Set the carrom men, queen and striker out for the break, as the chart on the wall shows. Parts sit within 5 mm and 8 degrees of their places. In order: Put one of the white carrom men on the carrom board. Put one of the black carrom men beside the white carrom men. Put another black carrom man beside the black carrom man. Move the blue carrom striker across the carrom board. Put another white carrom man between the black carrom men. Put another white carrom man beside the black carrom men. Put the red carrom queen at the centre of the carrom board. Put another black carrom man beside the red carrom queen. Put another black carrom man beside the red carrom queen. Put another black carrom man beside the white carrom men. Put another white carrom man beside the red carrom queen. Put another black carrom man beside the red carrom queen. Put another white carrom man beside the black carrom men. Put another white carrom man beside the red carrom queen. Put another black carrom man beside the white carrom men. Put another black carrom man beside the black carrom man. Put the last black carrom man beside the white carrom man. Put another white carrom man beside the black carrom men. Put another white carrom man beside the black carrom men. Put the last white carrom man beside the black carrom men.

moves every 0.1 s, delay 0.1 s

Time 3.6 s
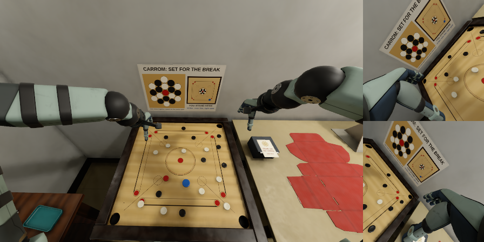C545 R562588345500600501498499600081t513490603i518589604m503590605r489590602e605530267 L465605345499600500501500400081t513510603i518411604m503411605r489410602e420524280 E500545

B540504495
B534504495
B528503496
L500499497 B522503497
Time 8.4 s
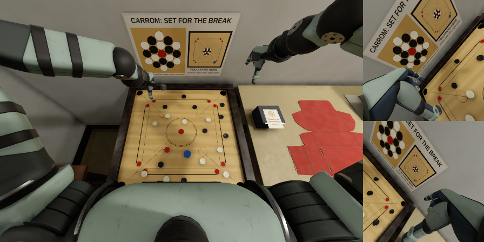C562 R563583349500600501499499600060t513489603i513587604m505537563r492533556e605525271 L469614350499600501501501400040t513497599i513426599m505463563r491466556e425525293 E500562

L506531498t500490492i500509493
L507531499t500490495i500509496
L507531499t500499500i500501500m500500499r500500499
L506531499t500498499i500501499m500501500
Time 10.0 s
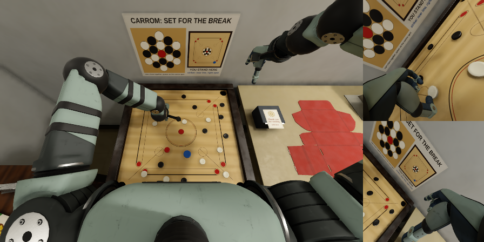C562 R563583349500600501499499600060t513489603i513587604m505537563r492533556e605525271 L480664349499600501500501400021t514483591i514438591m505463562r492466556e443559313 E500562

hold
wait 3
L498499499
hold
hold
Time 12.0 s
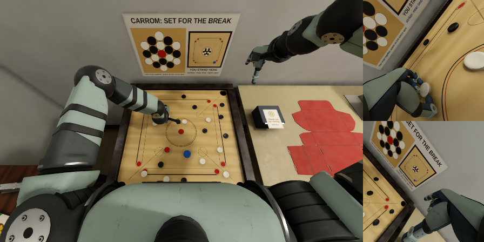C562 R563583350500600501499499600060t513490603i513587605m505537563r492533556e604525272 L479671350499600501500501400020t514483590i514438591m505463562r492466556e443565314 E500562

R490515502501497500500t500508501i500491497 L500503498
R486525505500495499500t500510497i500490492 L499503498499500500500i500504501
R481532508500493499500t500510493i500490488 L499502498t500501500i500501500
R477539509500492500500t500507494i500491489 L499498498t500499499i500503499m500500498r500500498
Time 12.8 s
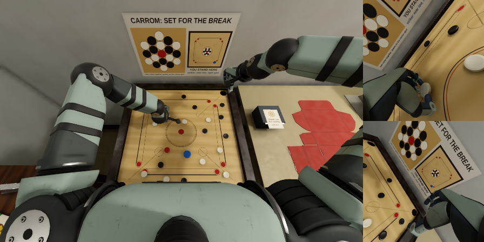C562 R547613356500600501479499598033t513505600i514564591m505537563r492533556e598534288 L479667348499600500499500400015t514480590i514442591m506463559r492466553e442562313 E500562

R477543509500492500500t500505490 L504490488500505500500t500496499r500500498e498492499
R477544509501492501500t500509493 L506494487500506500500m500500497r500500498
R478544508501492501500t501508497e485530525 L507498486500506500500
R478544508500492500500t500501501i501497499m500500499r500500499e484532523 L506499485500506500500i500504499m500500498r500499498
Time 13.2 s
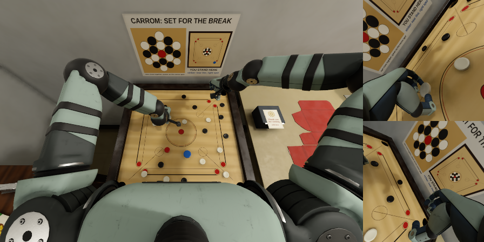C562 R537632360500600501467499595025t513512591i514563592m505537563r492533556e591545300 L482665343499600500491500400015t514480590i515442591m506463556r492466551e442559313 E500562

R477544508500492500500t500501500i500499500m500499500r500501500 L506499484500506500500
R477544508500492500500t500503499 L506499484500506500500
R479543508501492500500t500503498i500499500 L507500485500506500500
R481539507501493500500t500501499i500501500 L506501486500506500500m500499499r500499499
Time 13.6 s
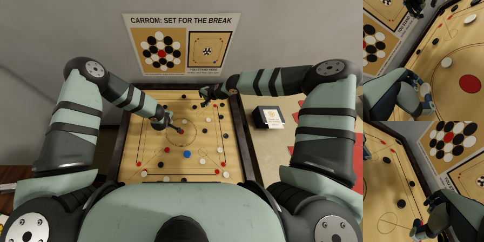C562 R527652364500600501456499590021t513515591i514561591m505536563r492534556e582558308 L485665337499600500481500402015t514479590i514442591m506463555r492465549e443558313 E500562

R483533506500494500500 L505503487500505499500
R487525504500496500500t501501500r500499500 L504506491500504499500
R492517502501497500500 L502507493
R496508501 L501504496500501500500
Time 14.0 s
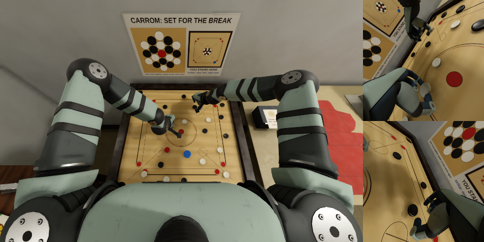C562 R521664366500600501450499587021t514516590i514562591m505536563r492534556e575567312 L487667333500600500476500403015t514479590i514442591m506462554r491464548e444560313 E500562

Rt500501500 L500501498
hold
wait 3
R500498498 L501500499
hold
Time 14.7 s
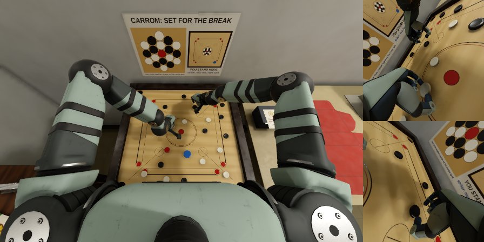C562 R521664367500600501450499586020t514517590i514562591m505536563r492533556e575567312 L487667333500600500475500403015t514479590i514442591m506462554r491464548e444560313 E500562

hold
hold
R498506500500500501500 L498504501501500501500
R497512501 L497508502
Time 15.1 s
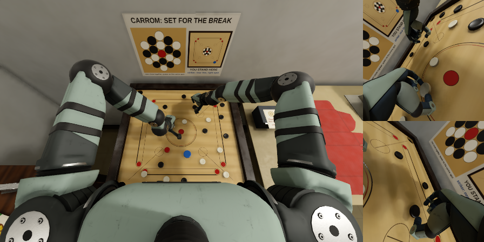C562 R521665367499600501450499586020t514517590i514562591m505536563r492533556e574568312 L487668333499600501475501403015t514479590i514442591m506462554r491464548e445561313 E500562

R497511500 L498508502
R499508500501500500500 L499506500
R500508499
R500508498
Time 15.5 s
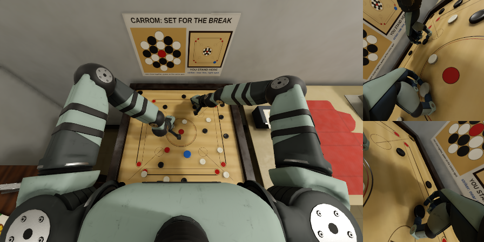C562 R520670367499600502450498586020t514517590i514562591m505536563r492533556e573572312 L487671334499600501475501403015t514479590i514442591m506462554r491464548e445563313 E500562

R500505499
hold
hold
Rt500501501i500499501 Lt500498500i500503500
R500503499499500499500t500505501i500496501 Lt500499500i500501500
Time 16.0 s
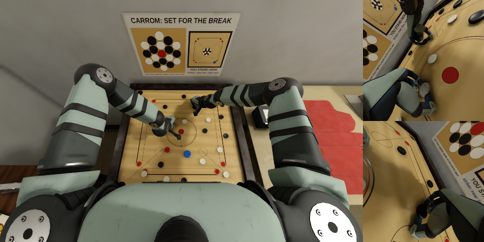C562 R520671367499600502450498586019t514517590i514561591m505536563r492533556e573573313 L487671334499600501475501403015t514479590i514442591m506462554r491464548e445563314 E500562

L499500499499500499500t500501500i500499500
Ri500496500
Rt500499500i500499500 Lt500501500i500499500
Rt500502499i500497499m500500498r500500498 L500499500t500502500i500499500
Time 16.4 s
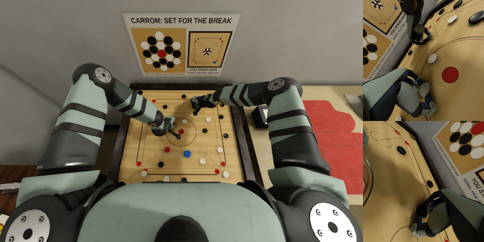C562 R520671368499600502450498587015t514520591i514559591m505536563r492533556e572573313 L486671334500600500475500403017t514481590i514441591m506462554r491464548e444563314 E500562

Rm500500497 L500497500t500503500i500498500
R501502497t500503499i500496499r500500497 L500493501i500498500
R501498497t501503500m500500497 L498489505500502500500m500500502r500501501
R500493497500499500500 L496488509500505500500m500501504r500501504
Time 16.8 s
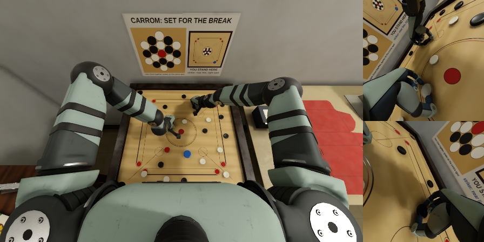C562 R520671367499600501450499586015t514520590i514558591m505536560r492533553e572572313 L486668335500600500474500403021t514483590i514438591m506462554r491465548e443560313 E500562

R495488493500497500500m500500497r500500498e505494499 L494488515500508500500m500501506r500501505
R489486488500494500500 L492489521500510500500m500501506r500501505
R483487482500491500500 L491493525501512500500
R478488476500488500500m500500498r500501498 L490497527501513500500r500500502
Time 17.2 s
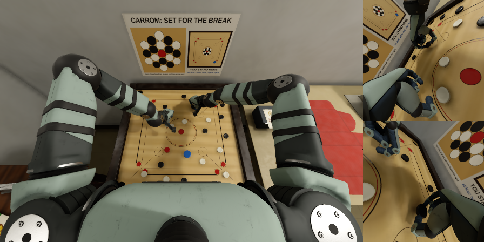C562 R516665362499600501443499582015t514520591i514558591m505536557r492533551e574568312 L483664344499600501460500408020t514484590i514438591m506464561r492466554e438555312 E500562

R473493472500486500500 L489499528500513500500m500500501
R471497471500485500500 L490499528500513500500r500500501
R471500469500484500500 L490499527500513500500
R472500469500484500500m500501499r500501499 L490500527500512500500
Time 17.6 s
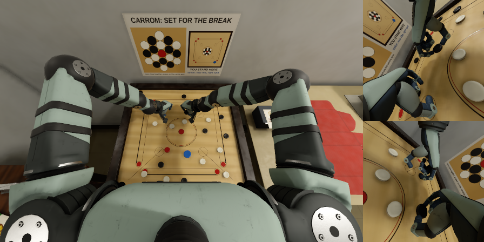C562 R504664350499600501426499567015t514520591i514558591m506536555r492534549e570566313 L479664356499600500443500418020t514484590i514438591m505464562r492466555e435557311 E500562

R474502473500486500500 L491503524500511500500
R478505477500488500500 L493505520500510500500
R483507482500491501500 L494507515500508500500
R489508487500494500500 L497507511501505500500
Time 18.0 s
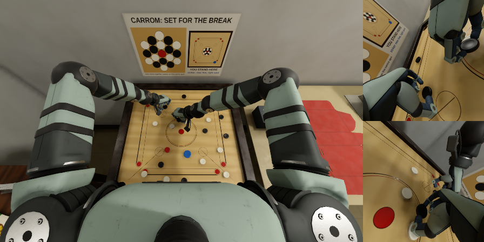C562 R494666340499600501415498552016t514520591i514558591m505537554r492535549e564567314 L475666365499600500431499428020t514484590i514438591m505464562r492466555e435562312 E500562

R495505493500497500500 L499505505501502500500
R499501497
hold
hold
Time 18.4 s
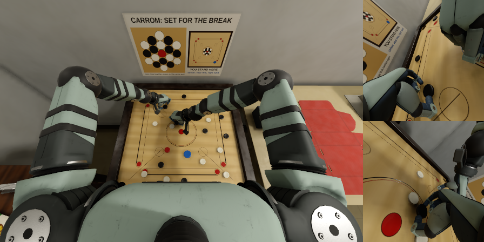C562 R493667338499600501413498550016t514520591i514558591m505537554r492535549e563568314 L475668367499600501430500429020t514484590i514438591m505464562r492466555e435564312 E500562

hold
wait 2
R501500500e502504500
Rt499504499e503504500 Le498504500
L500499499
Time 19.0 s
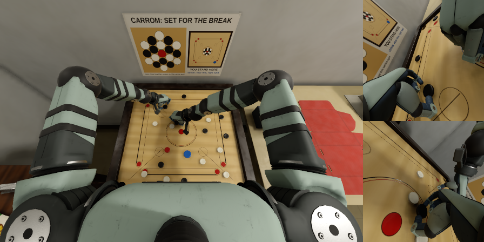C562 R493668338499600501413499550016t514520591i514558591m505537554r492535549e564569314 L475668367499600501430500429020t514484590i514438591m505464562r492466555e434565312 E500562

hold
hold
R500503498t500503499i500497500 L500501499
R499507497t500502499i500498500m500500501 L501503498
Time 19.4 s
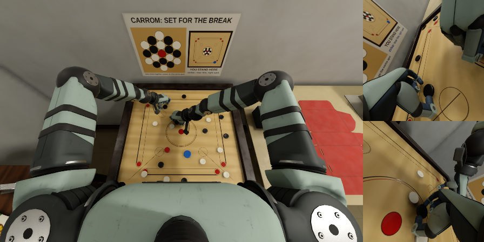C562 R493668338499600501413498550015t513520591i514558591m505537554r492535549e564569314 L475668367499600501430500429020t514484590i514438591m505464562r492466555e434565312 E500562

R499507497m500500502r500500501 L501507498
R499504497 L500508499
R499502497r500499502 L500505499
hold
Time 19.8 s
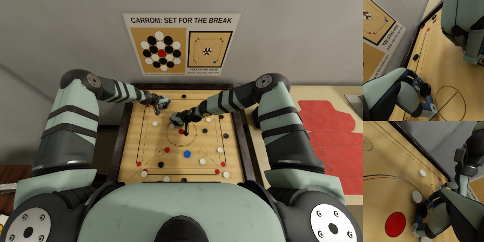C562 R493670337499600501413498550015t513520590i514559591m505537556r492535549e563571314 L475671367499600501430500429020t514484590i514438591m505464562r492466555e434567312 E500562

Li499499501
Lt499500500
Rt500501500i500498500m500500501 Lt500498500i500501501
Ri500499500m500500501 L500501499499500499500t500495500i500504501
R501500500499500501500t500499500i500501500m500500499 L500502499
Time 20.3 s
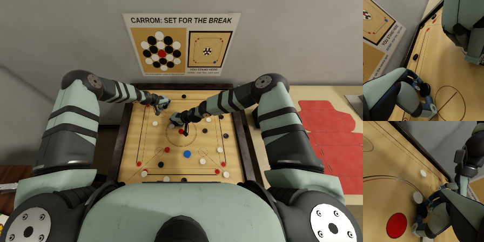C562 R492670337499600501413498550016t513520590i514559591m505537557r492534551e563571314 L475671367499600501430500429019t514483590i514439591m505464562r492466555e434568313 E500562

Rm500500499 Li500504501
R500500500500500500500t500499500i500501500 L499501498t500501500i500501500
Rt500498500i500501500 L499497498t500498499i500503499m500500498r500500498
R500499499t499496500i499504500 L500493497m500500497
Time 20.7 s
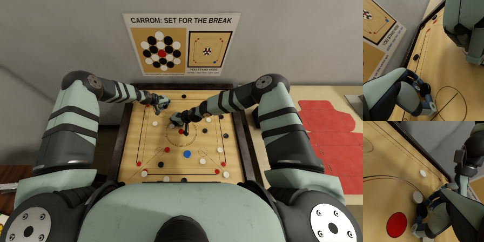C562 R492670337498600500413498550017t513519590i514560591m505537556r492534551e563571314 L475671367500600500430500429016t514481590i514441591m505464562r492466555e434567313 E500562

R500496499t499492500i499508500m500500502r500500501 L503488493500501500500t500496499i500504499r500500497
R501493498i499509500m500499504r500500503 L506486487500503500500t500496499m500500497
R503489490500497500500t500496500i499505500m500500505r500499504 L510486480500504501500m500500497r500500498
R506487482500494500500i500501500m500500504 L513488475500505501500i501504499r500500498
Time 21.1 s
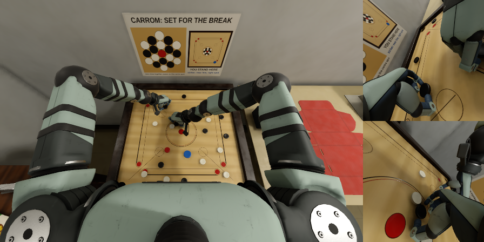C562 R493669336498600500413498549028t512512591i513568591m505537559r492534552e564569314 L477666363500600500428500431015t514480590i514442591m506463558r492466552e434561312 E500562

R510488472500491500500r500500502 L515493471500506500500m500500497r500500498
R513490464500488500500 L517497468500506500500
R514493458500486500500m500500501e517492496 L517499467500506500500r500499498
R515497455500484500500e516497496 L517499467500507500500
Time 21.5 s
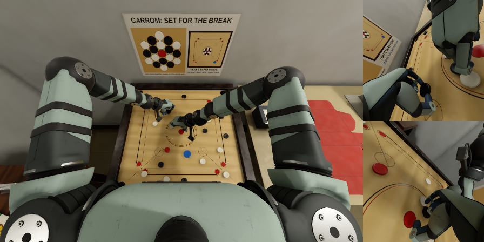C562 R497664324499600501406498535029t513511591i513568591m505537562r492534555e571563313 L483664350499600500422500437015t514480590i515442591m506463555r492466550e435556311 E500562

R516499453500484500500e515499496 L516500467500507500500
R515500454500484500500e514502496 L516500468500506500500
R513503458500486500500e512505497 L515502471500506500500
R512506463500488500500e507505499 L513505475500505500500
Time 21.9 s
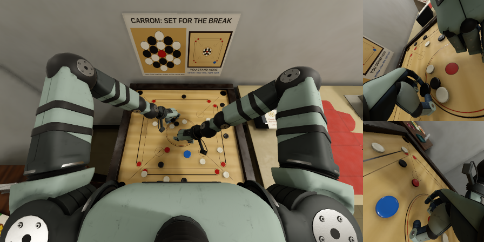C562 R504664304498600501401498512029t513511591i513568591m505537562r492534555e577564311 L490664337499600501416500445015t514480590i515442591m506463555r492465549e438555312 E500562

R510507472500491500500e503508499 L509508481500504500500
R506508481500494500500e502508500 L506508486
R502505490500497500500e502506500 L502505492500501500500
hold
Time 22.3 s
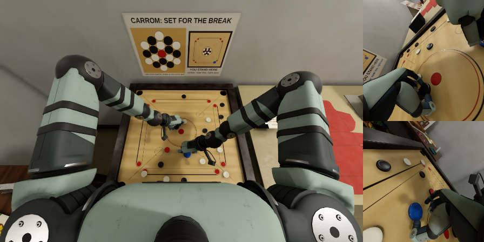C562 R508667294498600501400498500029t513511591i513568591m505537562r492534555e578567311 L494667330499600501414500449015t514480590i515442591m506463555r492465549e440557312 E500562

R500500499 L500500499
hold
hold
hold
R499503500499500499500 L498504500
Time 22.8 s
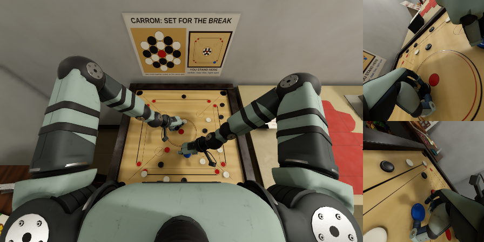C562 R508667294498600501400498500029t513511591i513568591m505537562r492534555e578567311 L494668330499600501414500450015t514480590i515442591m506463555r492465549e440557312 E500562

R499506500 L497509500
R499509500 L498509500
R500509500 L499506500
R500506499
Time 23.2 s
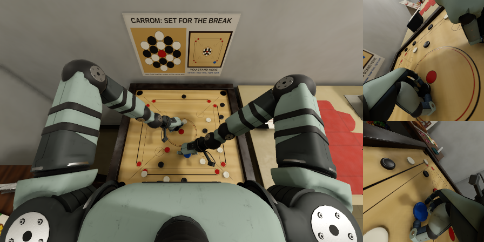C562 R507671294499600500400499500028t512511590i513567591m505537562r492534555e577570312 L494671330499600501414500450015t514480590i515442591m506463555r492465549e441560313 E500562

hold
Rt501500500
Ri500500501
Rt501502500i500499501 Lt501498500m500499499r500499499
Rt501505500i500495501 L499500500500500499500t500499500i500501500m500500499r500500499
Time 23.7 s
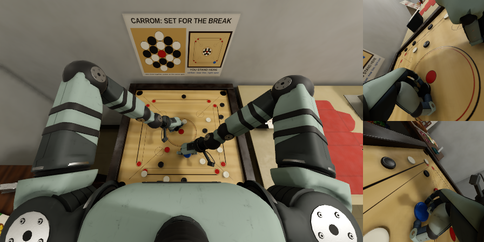C562 R507671294499600500400499500028t512512590i513567591m505537562r492534555e576570312 L493671330499600501414500450015t514480590i515442591m506463555r492465549e440561313 E500562

R501504500 Lt500501500i500499500m500501500r500501500
R501504500500500499500t501504500i500495500 Lm500501501r500501501
R502503499t500499500i500500501 Lt499501500i500499500r500500501
R502499499t500501500i500498500m500500499r500500499 Lt500502500i500499500
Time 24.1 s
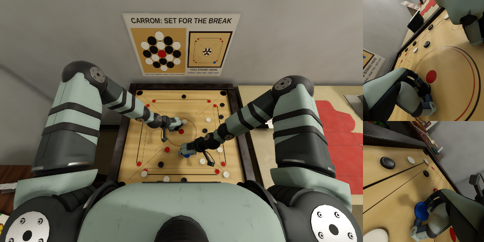C562 R507671294499600500400499500023t513515590i514564591m505537562r492534555e576570312 L493671330500600501414501450016t514481590i515441591m506464555r492466549e440561313 E500562

R503494499500499499500t500502500i500497500m500500497r500500497 Lt499503500i499498500
R506489496500497500500t501504499i501496499 L500497499
R511486492500495500500i501496499m500500497 L500493499t499502500i499498500
R517487488500493500500t501504499i501496499m500500497r500500498 L503489501500497500500t500501500m500500502r500501502e498494499
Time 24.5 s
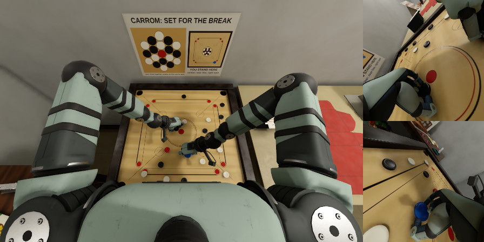C562 R509668293500600500400500497023t513515590i514563591m505537560r492534552e579566311 L493670330500600501414500450019t513483590i514439591m506464555r492465549e440560313 E500562

R522489486500491500500r500500498 L505487503500494500500m500500504r500501504
R527493483499488500500m500500497r500500498 L507489506500491500500i500500501m500500505r500501505
R530497482499487500500t500503500r500500498 L509492508500488500500i500500501m500500505
R531499482500487500500 L511495510501486500500r500500503
